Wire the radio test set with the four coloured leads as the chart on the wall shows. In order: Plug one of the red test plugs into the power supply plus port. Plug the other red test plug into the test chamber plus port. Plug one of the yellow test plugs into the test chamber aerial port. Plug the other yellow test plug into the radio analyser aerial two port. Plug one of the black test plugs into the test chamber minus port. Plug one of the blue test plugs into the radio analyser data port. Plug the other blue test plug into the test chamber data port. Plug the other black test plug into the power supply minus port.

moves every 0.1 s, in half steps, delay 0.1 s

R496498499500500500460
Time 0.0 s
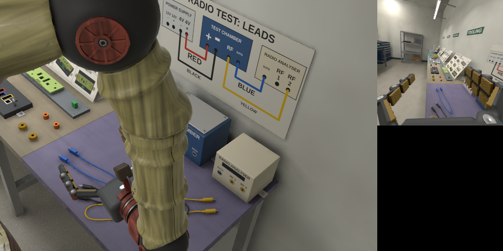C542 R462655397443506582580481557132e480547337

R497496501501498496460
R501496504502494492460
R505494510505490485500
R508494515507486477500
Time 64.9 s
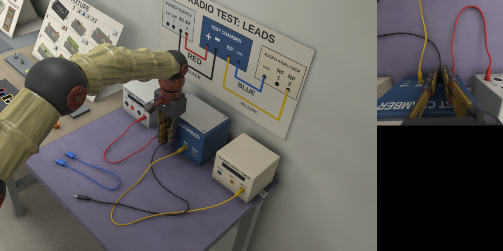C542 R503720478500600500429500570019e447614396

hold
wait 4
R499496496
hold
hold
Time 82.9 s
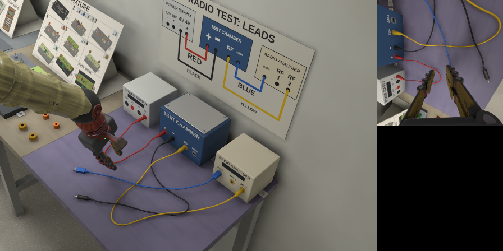C542 R463714448516594531453535419033e414585353

R451504501482468503500
R453504502482468503500
R452504499480468504500
R452504499480468504500
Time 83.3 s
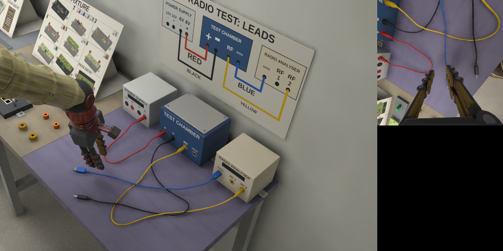C542 R453715449509597521473523406033e413585356

R453504502479468506500
R456506501479470506500
R463508499479474506500
R469510498484480505500
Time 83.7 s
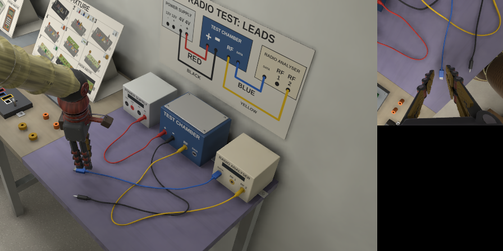C542 R443717450503600507494507400033e413586363

R482512498490488505500
R490510497495494503500
hold
R499498497
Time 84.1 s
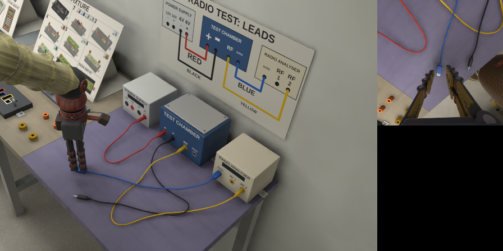C542 R440720450500600500502500400033e414588368

hold
hold
R503500499500506500492
R505504497500512500500
R509512499500520500500
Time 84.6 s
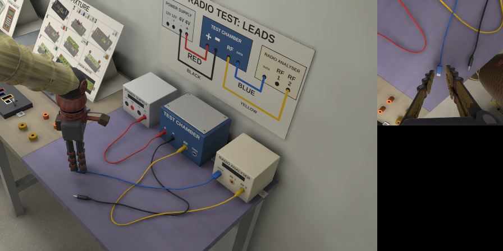C542 R440720450500600500499500400033e414589369

R509516497500526500500
R507520498500522500500
R505520497500516500500
R503518497
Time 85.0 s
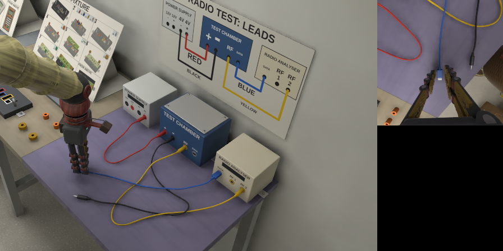C542 R442724450500600499484499401025e415590371

R501516498
R499510497
R499506497
hold
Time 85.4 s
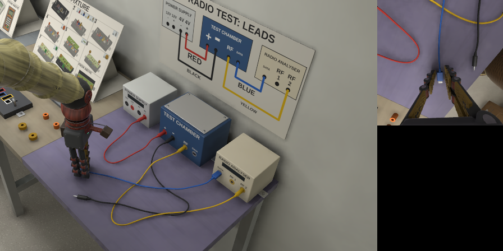C542 R442728450500600499482499402025e416592373

hold
R501498496502500501474
hold
hold
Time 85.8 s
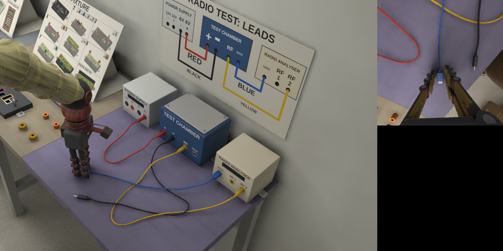C542 R442728450500600500482500402025e416592373

R501498498
hold
hold
hold
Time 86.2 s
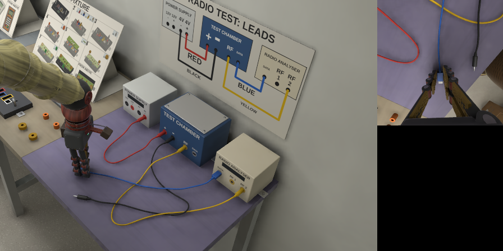C542 R442728450500600500482500402016e416592373

hold
hold
hold
hold
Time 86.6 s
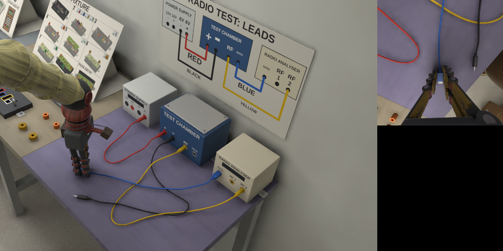C542 R442728450500600500482500402015e416592373

hold
R499486497
R501476498
R505464497504504499500
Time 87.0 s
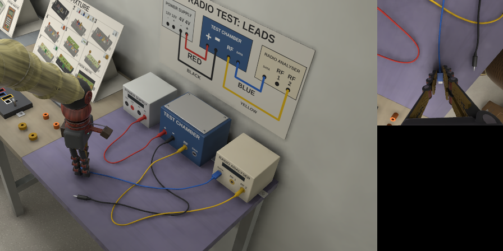C542 R442727450500600500482500402015e416591372

R511460497508510496500
R517464499514518496500
R525474500518522495500
R532482500523526495500
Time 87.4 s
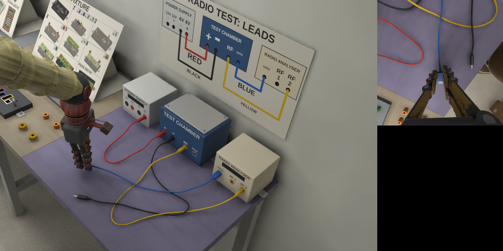C542 R444720450502600507473508404015e415588367

R535482501523530493500
R536482499523532495500
R538480500522534497500
R538482500521534498500
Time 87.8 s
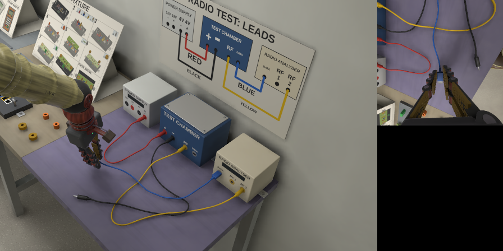C542 R452717450509597522454524414015e414586359

R538484500521534498500
R538484500521534500500
R540482500518534502500
R540484498518532504500
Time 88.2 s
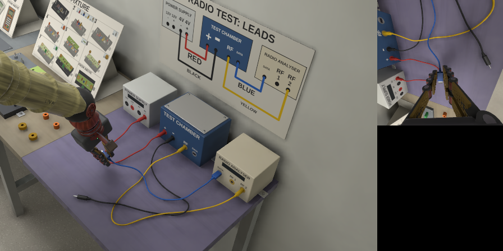C542 R460715451516593533435535432015e413585354

R539488498518532504500
R540488498515534505500
R542486499515536507500
R544488499515536507500
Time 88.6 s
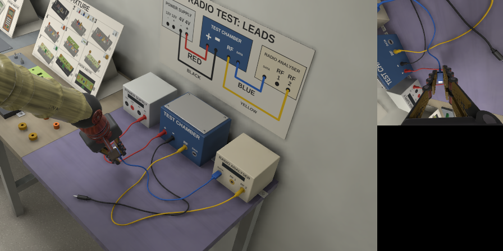C542 R468713451521589539420539454015e414585352

R542490499514534509500
R542492499512534510500
R542492499509536511500
R542494499506536513500
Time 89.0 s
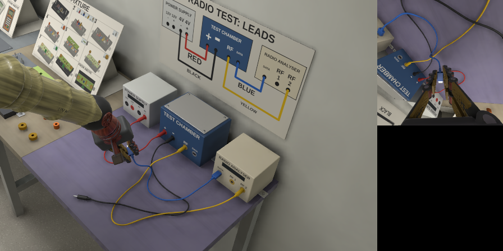C542 R477711452525587541409536480015e416585352

R543496497506534514500
R543498497503534516500
R542498499503536516500
R540498498501534515500
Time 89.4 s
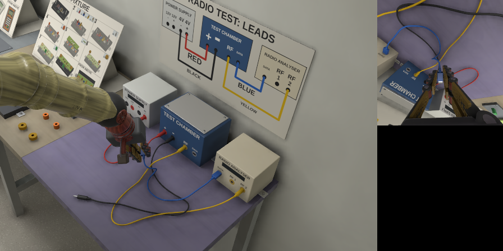C542 R486711452526589538404526504015e420587356

R539500498499532516500
R537502497496532518500
R539504498495534517500
R539504498492534518500
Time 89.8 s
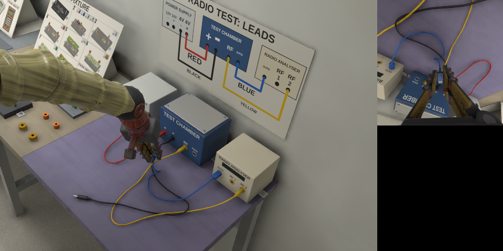C542 R494712452523593530405514527015e426588360

R537504497492532518500
R535504496490532518500
R532504498488532519500
R532504498486530519500
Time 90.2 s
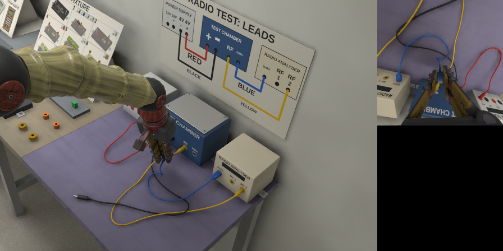C542 R502714452516597519413505549015e433592367

R532506498486528519500
R530506499484526518500
R527508500484524516500
R525512506488518513500
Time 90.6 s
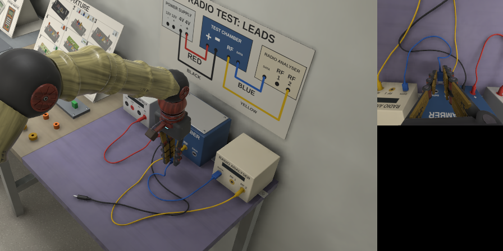C542 R508715452505600505424500565015e442598375

R524516510493512508500
R520516511497506503500
R514512509
R507504504500500500500
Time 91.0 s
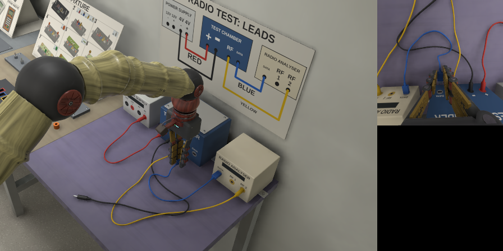C542 R513719455500600500429500571015e449605382

hold
hold
hold
R504496499503500497500
R510496503506498494500
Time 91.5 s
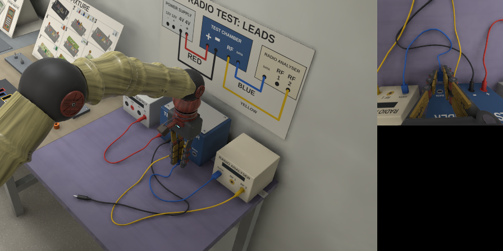C542 R513720455500600500429500571015e450606383

R517496507509498492500
R520498511509498490500
R517500512508498494500
R513498511
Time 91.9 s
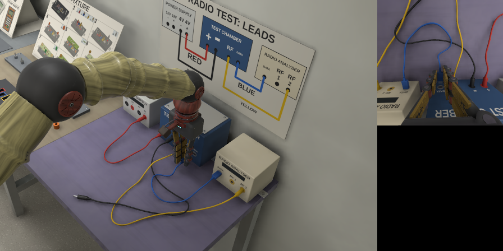C542 R517720457505600505428500570015e450606382

R512496508
R510496507501500498500
R508496507
R510494509
